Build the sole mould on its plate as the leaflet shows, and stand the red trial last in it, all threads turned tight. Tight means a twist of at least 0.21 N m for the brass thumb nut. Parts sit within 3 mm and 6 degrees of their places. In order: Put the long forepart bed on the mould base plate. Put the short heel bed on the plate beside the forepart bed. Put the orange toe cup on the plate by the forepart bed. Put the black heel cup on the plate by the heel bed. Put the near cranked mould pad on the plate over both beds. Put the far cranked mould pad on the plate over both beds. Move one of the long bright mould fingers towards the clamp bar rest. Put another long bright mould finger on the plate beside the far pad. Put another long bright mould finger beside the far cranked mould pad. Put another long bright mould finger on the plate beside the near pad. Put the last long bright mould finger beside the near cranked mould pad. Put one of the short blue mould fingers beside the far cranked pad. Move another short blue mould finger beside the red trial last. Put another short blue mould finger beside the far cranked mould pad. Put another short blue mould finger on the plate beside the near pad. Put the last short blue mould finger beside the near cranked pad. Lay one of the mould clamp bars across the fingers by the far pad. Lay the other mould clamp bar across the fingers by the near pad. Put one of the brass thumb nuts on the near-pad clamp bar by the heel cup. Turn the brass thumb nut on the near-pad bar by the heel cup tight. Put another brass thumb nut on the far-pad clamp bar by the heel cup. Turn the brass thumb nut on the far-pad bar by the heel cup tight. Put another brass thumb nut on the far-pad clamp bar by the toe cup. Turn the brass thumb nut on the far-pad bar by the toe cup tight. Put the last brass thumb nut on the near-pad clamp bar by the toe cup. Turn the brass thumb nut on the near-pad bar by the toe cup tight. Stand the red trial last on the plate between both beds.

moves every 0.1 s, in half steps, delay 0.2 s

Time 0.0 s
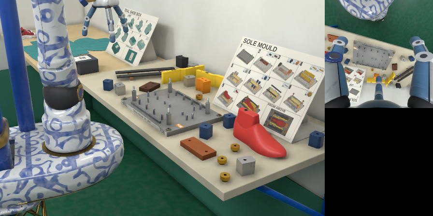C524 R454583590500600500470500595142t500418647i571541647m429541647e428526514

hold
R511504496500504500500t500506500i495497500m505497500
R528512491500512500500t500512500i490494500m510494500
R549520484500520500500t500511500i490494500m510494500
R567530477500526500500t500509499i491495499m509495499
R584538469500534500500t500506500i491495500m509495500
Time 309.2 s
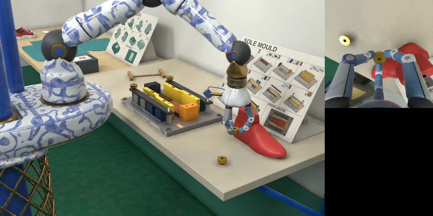C524 R556648547501600500558500581023t500482646i518510646m483510646e489542575

R480458578499404502500m514493493
R479472583499408502500e471470518
R483484575502422501500e478480518
R485492559502436501500
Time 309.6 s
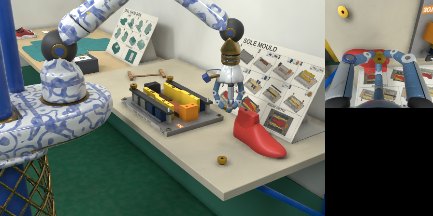C524 R552637563501600500488501599023t500482646i518510646m483510646e481533578

R489498544500450500500
R491500541500456500500
R488500551502448501500
R484500563502434501500
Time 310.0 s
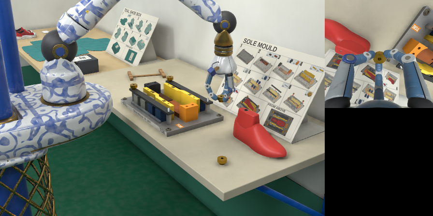C524 R549636576501600500445500583023t500482646i518510646m483510646e479530580

R480502575500420500500
R478504584500412500500
R479508583500412500500
R482512572500424500500
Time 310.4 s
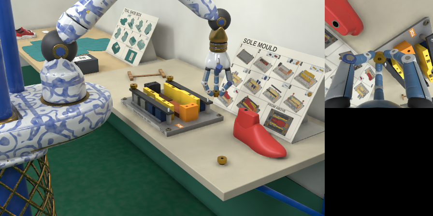C524 R545636591500600500409500542023t500482646i518510646m483510646e477529582

R486518555500448500500e508508496
R490520535501472498500e513510487
R496512515503488500500
R499502504
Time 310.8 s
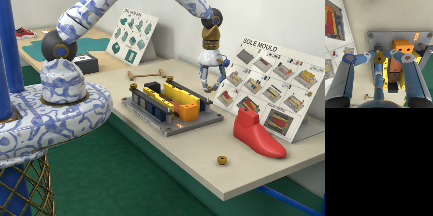C524 R541640605500600500400500494023t500482646i518510646m483510646e479531582

hold
R500498500500500500500
R500500500
R502510501
R502520504497500500500
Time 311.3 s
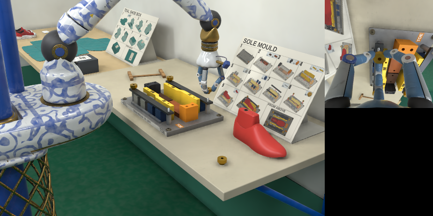C524 R541640606500600500400500490023t500482646i518510646m483510646e479531582

R502522504
R500520500e511510496
R500518497e511508489
R498518499e512508491
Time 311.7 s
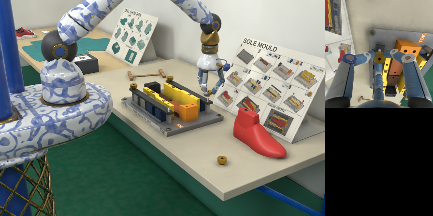C524 R542645607499600499400499490023t500482646i518510646m483510646e481534582

R500510500
R500502500
hold
hold
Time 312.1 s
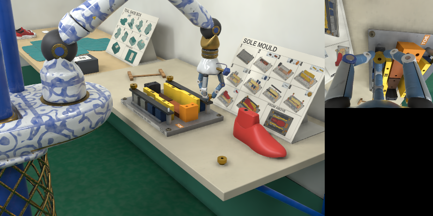C524 R542647607500600499400499490023t500482646i518510645m483510645e483535581

R499502502500550500500
R499502502500600500500
R499502502500618500500
R499502502500618500500
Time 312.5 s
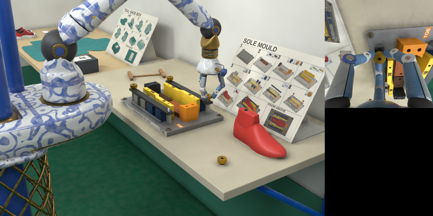C524 R542647607500600499404500527023t500482646i519509645m484510645e482535584

R499502502500618500500i484493492m512493494
R499502502500618500500e487506540
R499502502500618500500
R499502504500618500500
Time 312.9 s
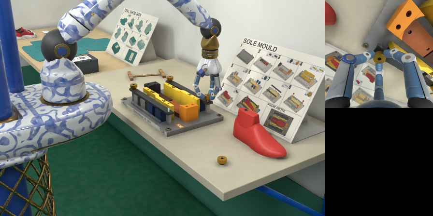C524 R542647606500600500461500592023t500482646i519509645m484510645e479535591

R499502504500618500500
R499502504500620500500
R499502504500618500500
R501502506502616501500
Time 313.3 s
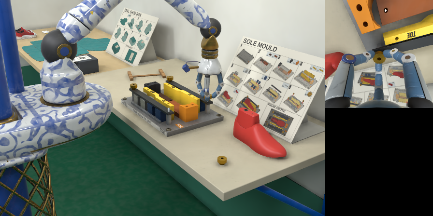C524 R542647606500600499548501588023t500481646i518509645m483509645e477537598

R501502506502618501500i485494493e488514539
R501502506500618500500
R501502506498620499500
R502502504498620499500
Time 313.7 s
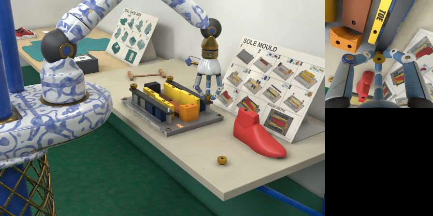C524 R541648606499600500598501518023t500481646i517509645m482509646e474539606

R502502504501618498500
R502502504501616498500
R502502504500618500500e487526536
R502502504500620500500
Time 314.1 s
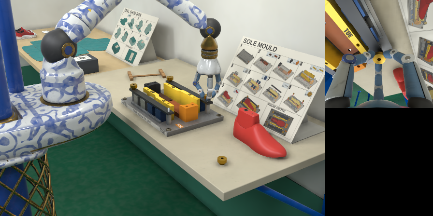C524 R541648606499600500576500435023t500482646i517510645m482509646e472542612

R502502504500620500500
R503502502500618500500
R502502501498618499500
R502502501498618499500i487491493m514492493e491530531
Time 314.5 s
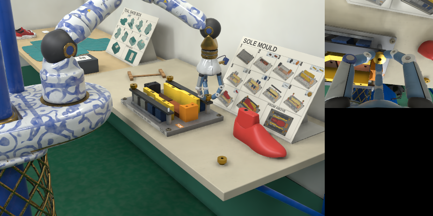C524 R541648607499600500496500400023t500482646i517511645m482510646e470548618

R502502501500618500500
R502502501500610500500t500508496i489493495m510494495
R502502501500568500500t500503499i496498499m503498499
R499502502500524500500t500499500i499501500m499500500
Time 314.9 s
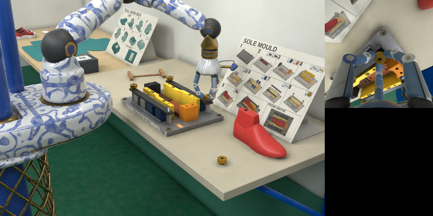C524 R542648607500600500421500439023t500482646i519510645m483510645e469553624

Rt500499500i500501500m498500500
Rt500498500i500501500m498501500
Rt500498500i501501500m497501500
R500500500t500494500i503503499m496502500
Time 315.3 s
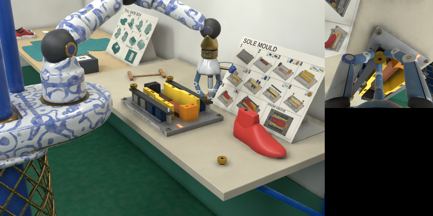C524 R541648607500600500415500448027t500480646i520512646m482511646e468554624

Rt500494501i505503500m496502501
hold
Rt500497501i502501501m498501501
R500500500500492500500t500498500i500500501
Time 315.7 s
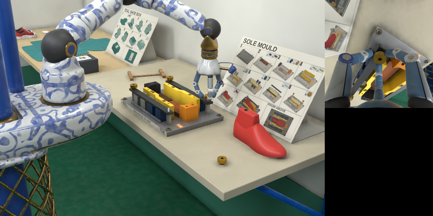C524 R541648607500600500415500448037t500474647i524514646m478513646e468554624

R500500500500450500500
R501498498500406500500i499499500e503484487
R501498498500386500500
R500498500500382500500
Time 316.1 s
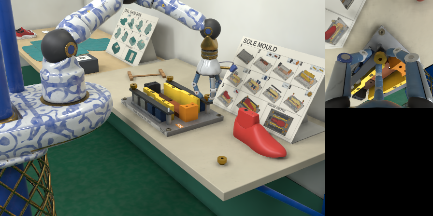C524 R542648607500600500439500421039t500472647i524514647m477513647e469552623

R500498500500384500500
R500498500500384500500
R500500500501382498500e508478476
R500500497500384500500
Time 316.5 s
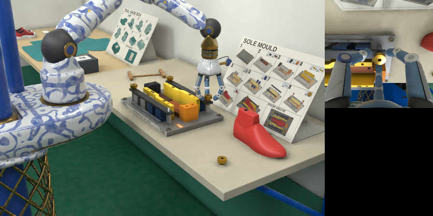C524 R542648607500600499525500403039t500472647i524514647m477513647e471546617

R501498498500384500500
R500498500502384501500
R500498500502382501500
R500498500500384500500e509486472
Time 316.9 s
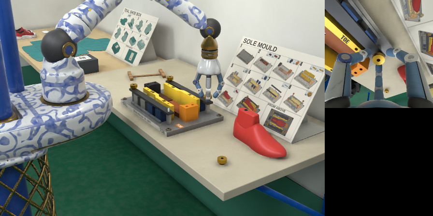C524 R541648607500600500591500459039t500472647i524514647m477513647e473542610

R500500500500382500500
R500500500500384500500
R500500500500386500500
R500498500500384500500
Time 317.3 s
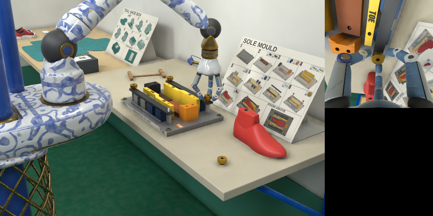C524 R542648607500600500589501546039t500472647i524514647m477513647e475538603

R498498499500382500500e509492472
R498498499500384500500
R500500500500384500500
R500500500500382500500
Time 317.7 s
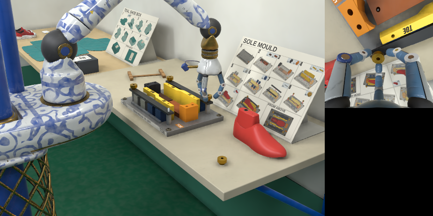C524 R541648607500600500520500598039t500472647i524514647m477513647e477536597

R500500500500382500500
R500498500500384500500
R500498500500386500500
R500498500500384500500t500503500i498499500m503499500e511500473
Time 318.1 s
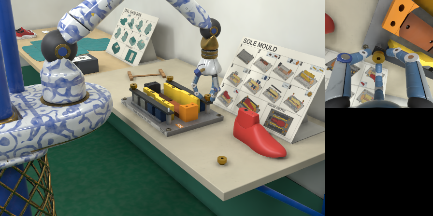C524 R542648607500600499436500577039t500472647i524514647m477513647e480535589

R500500500500382500500t500508500i493496500m507496500
R498500499500390500500t500512500i490494500m511494500
R500500497500434500500t500511500i490494500m506496500
R500498500500478500500t500501499i497498498m503498498
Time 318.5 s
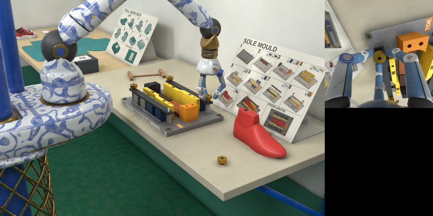C524 R541648607500600499400500500027t500479647i520512647m482511647e482535582

Rt500505496i492493494m510495493
Rt500510493i486489490m516491490
R500500500500510500500m515492491
R502498501500550500500m514492492
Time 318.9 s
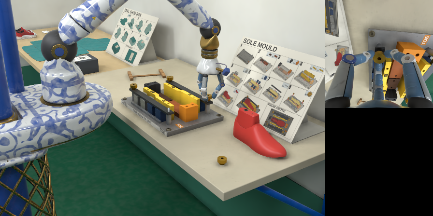C524 R541648607500600499401500490024t500481646i518511646m483509646e483535581

R502498501500594500500
R500498500500614500500i486492492m512491493
R501498498500620500500e486498537
R500498500500616500500
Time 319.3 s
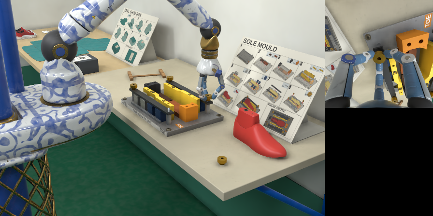C524 R541648607499600499412500548023t500480646i518510646m485510645e481535586

R500498500500618500500
R500498500500616500500
R499498502500616500500
R499498502500616500500
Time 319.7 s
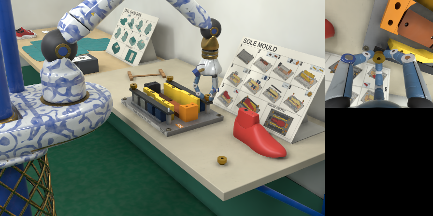C524 R542648607499600500484500599023t500480646i518510646m484509645e479536593

R499498502499618502500e487510540
R499498502499616502500
R498496503500616500500t500512495i488493494
R498498503500616500500
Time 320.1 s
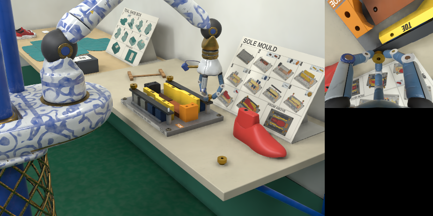C524 R542648606499600500567501575023t500479646i517510645m484509645e476538601

R498498503500616500500
R499498504500616500500e485516536
R499498504500616500500
R499498504500616500500
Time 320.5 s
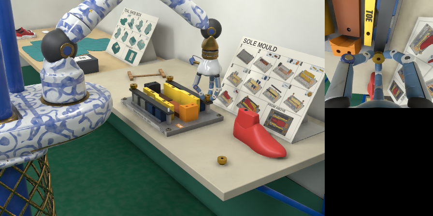C524 R542648606499600500600501495023t500480646i517510645m483509646e474541608

R499498504500618500500i490491494
R501498506498618499500
R501498506498616499500e489522534
R501498506500616500500
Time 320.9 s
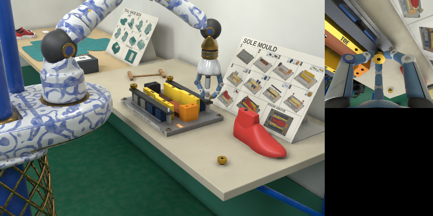C524 R541648606499600500558500419023t500481646i516511645m483510646e472544614

R502498504500616500500
R502498504500616500500t500509495i490489493m514489492e489526527
R500498503498618499500
R500498503498618499500
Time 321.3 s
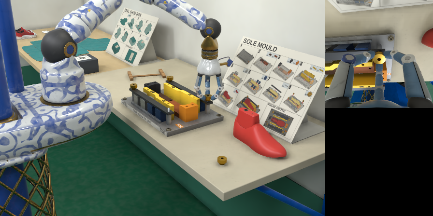C524 R541648606499600500473500404023t500482645i517511645m483511646e470550621

R503498502500608500500t500507497i491492495m510491494
R503498502500566500500t500503499i496498498m503497498
R502498501t500499500i499501500m499500500
R502498501500504500500i500501500m498500500
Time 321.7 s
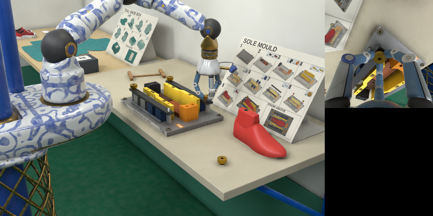C524 R541648607499600499415499447024t500481645i519511646m484512646e468554624

R500500500500500500500t500498500i500501500m498500500
Rt500497500i501501499m497500500
Rt500496500i502501499m496501500
Rm497501500
hold
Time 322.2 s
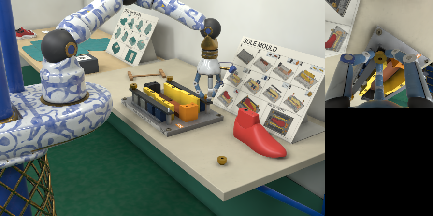C524 R542648607500600499415499448030t500479645i521513646m481512646e468554624

Rt500497501i501500501m498501500
R500500500500492500500t500497501i501500501e498504503
R500498500500450500500t500497501i501500501e501494496
R500498500500406500500
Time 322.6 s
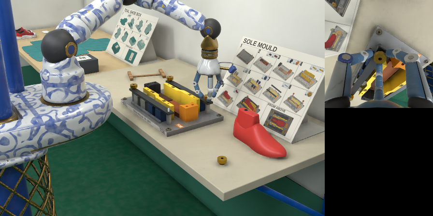C524 R542648607500600499416499446036t500475646i523514646m478514646e468554625

R501498498500386500500m499500500
R500500497500384500500
R500500500500384500500t500499500e507478478
R500498500500384500500
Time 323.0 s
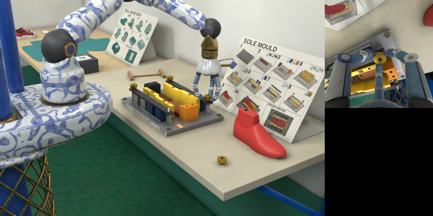C524 R542648607500600499480499402038t500473646i523514647m477514646e470549620

R500498500502384501500
R500498500502384501500e511480473
R501498498500382500500
R498500499500382500500
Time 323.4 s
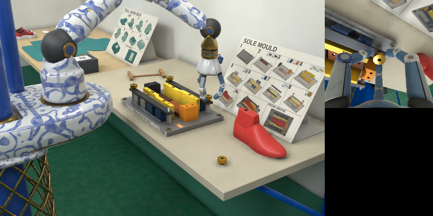C524 R542648607499600500564500423039t500472646i523514647m476514646e472544614

R500500500502384501500
R500498500502384501500
R500498500500384500500e508486473
R500498500500382500500
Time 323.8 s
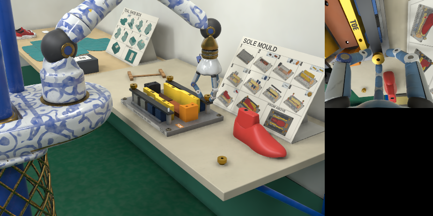C524 R542648607499600500600501502039t500472646i523514647m476514646e474540607

R500500500500382500500
R501500498502384501500
R498498499502384501500
R498498499500384500500
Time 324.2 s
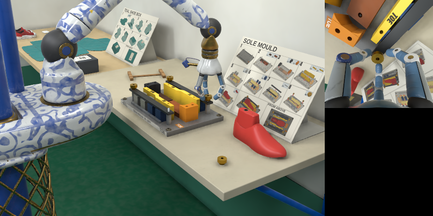C524 R542648607499600500560501580039t500472646i523514647m476514646e477537600

R500500500500384500500e508494473
R500500500500386500500
R500500500500384500500
R500498500500384500500
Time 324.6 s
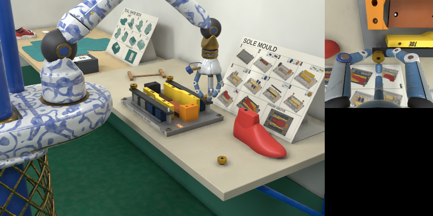C524 R542648607499600499475501597039t500472646i523514647m476514646e479536593

R500498500502384501500
R498500499502382501500t500502500i498498500m502499500e509498469
R498500499500384500500t500507500i493496500m506496500
R500498500501392498500t500511500i490494500m509494500
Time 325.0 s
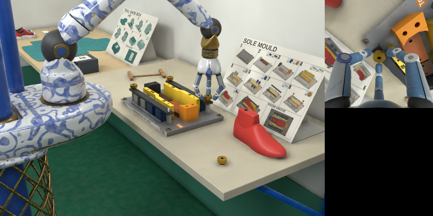C524 R542648607499600499409499541038t500473646i523514647m477514646e481535586

R501498498501434498500t500511500i491494500m510494500
R500500500500478500500t500499499i498498498m501500499
Rt500502497i493494494m506498496
Rt500506495i488492491m509496493
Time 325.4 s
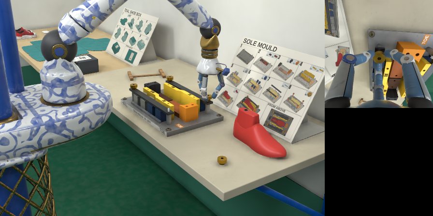C524 R541647607500600499400500490026t500480647i518512648m482510647e482535581

R502498501500508500500t500509496i486491492m511494494
R502498501500550500500t500509496i485491492m511494494
R502498501500594500500
R502496501500614500500
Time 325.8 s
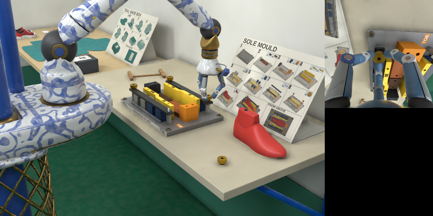C524 R541648607499600499400499507024t500480645i518511646m484510645e482535583

R502498501500620500500
R502498501498620499500e485500539
R499496502498618499500m509493495
R499498502500618500500
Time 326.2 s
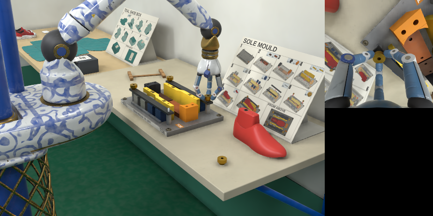C524 R542648607499600499441500581024t500480645i519510646m484510645e480535590

R502498501500618500500
R502498501500620500500e488508539
R499498502500616500500
R499498502500616500500
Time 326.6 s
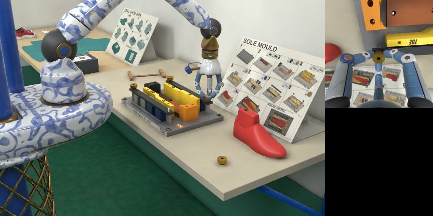C524 R542648607499600500527501596024t500479645i518510646m484509645e477536597

R499498502500618500500i486494493
R500498503500618500500
R500498503500618500500e486516537
R499498502500618500500
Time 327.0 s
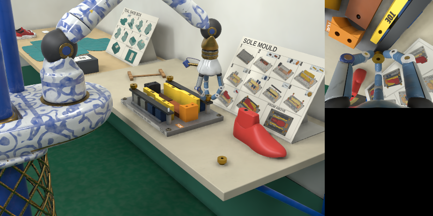C524 R542648607499600500592501539024t500479645i516510645m482508645e475539604

R499498502500616500500
R499498502500618500500i489493494m513494494
R499498502498618499500
R499498502500618500500e487522536
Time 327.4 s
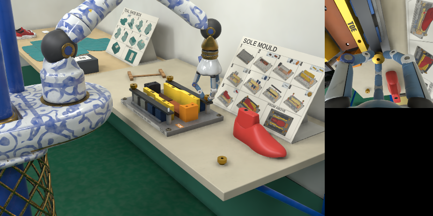C524 R542648606499600500588501452024t500480645i516510645m482509645e473542611

R500498503500616500500
R500498503500618500500
R500498503500616500500i487493493m512491493
R499498504500616500500m512490493
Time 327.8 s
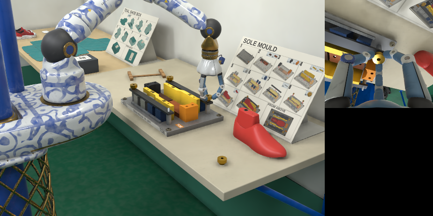C524 R542648606499600500517500401024t500481645i517510646m483511645e471547618

R499498504498618499500e488528529
R499498504498618499500
R499498504500608500500t500505498i489494495m509492495
R499498504500566500500t500502500i496498499m503497499
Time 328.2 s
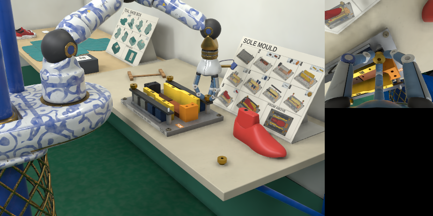C524 R542648606500600499434499425024t500481645i517511646m483511645e469553623

R500498503500522500500t500499500i499500500m499500500
Rt500499500i500501500m498500500
Rt500498500i500501499m497500500
Rt500497500i500501499m497501500
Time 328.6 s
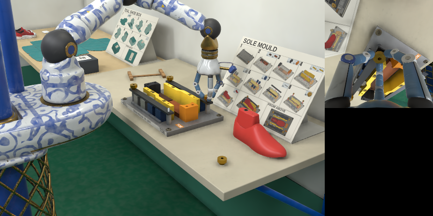C524 R542648607500600499414499448027t500480645i520512647m482512646e468554624

R499500502i501501499m497501500
Rm498501500
hold
Ri499500499
